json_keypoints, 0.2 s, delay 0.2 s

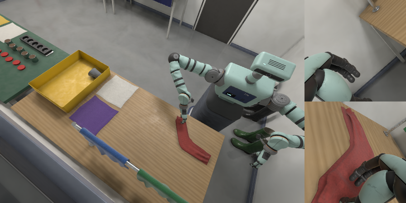R 410 -281 841, 0 0 -100, 85 52 0, 31, tips 13 17 104, 18 61 106, 3 61 105. L 510 204 954, 0 0 -100, -100 1 0, 40, tips 13 -13 104, 18 -66 105, 3 -66 105. Base. Camera 969 -366 1832, -50 -17 -85, -46 88 10
{"right": {"points": [410.0, -281.8, 961.1, 388.4, -294.6, 841.0, 432.0, -268.2, 841.1], "thumb": [12.8, 17.3, 104.3], "index": [17.8, 60.9, 105.6], "middle": [3.4, 61.0, 105.3]}, "left": {"points": [509.7, 204.3, 1073.7, 480.1, 204.4, 953.6, 540.3, 203.7, 953.8], "thumb": [12.5, -13.4, 104.1], "index": [17.9, -66.1, 105.1], "middle": [3.2, -66.2, 104.9]}, "base": [0.0, 0.0, 0.000]}

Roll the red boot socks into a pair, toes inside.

{"right": {"points": [407.5, -283.1, 960.9, 385.9, -295.9, 840.8, 429.3, -269.6, 841.0], "thumb": [12.7, 17.5, 104.2], "index": [17.9, 61.6, 105.6], "middle": [3.3, 60.9, 105.3]}, "left": {"points": [496.6, 256.0, 1088.1, 466.8, 255.9, 968.0, 527.3, 255.7, 968.3], "thumb": [12.9, -12.6, 103.9], "index": [17.9, -66.0, 105.1], "middle": [3.2, -66.1, 104.8]}}
